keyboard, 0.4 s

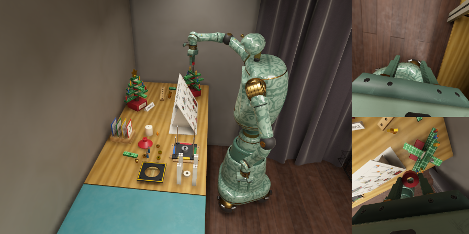R 138 825 2022, -1 100 -1, 42 1 91, 41. L 489 1458 1225, 1 98 -20, -98 5 19, 54. Base. Camera 1954, 0 56 83, 100 0 0

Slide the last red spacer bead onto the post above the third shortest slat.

R> x10 B 6 -3 -4.9
